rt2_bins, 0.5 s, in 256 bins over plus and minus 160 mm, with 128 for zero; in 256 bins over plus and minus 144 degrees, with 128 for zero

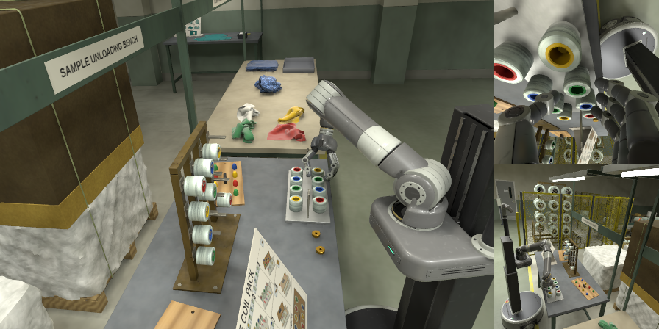R 201 -506 87, 25 41 -88, -84 54 2, 66, tips 0 -43 176, 30 40 178, 0 47 178, -30 40 178. Base. Camera 591 766 902, -5 -87 -50, -99 9 -5

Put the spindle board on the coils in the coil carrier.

0 132 150 204 116 120 152 143 128 128 128 128 128 128 128 125 128 128 128 128 128 128 128
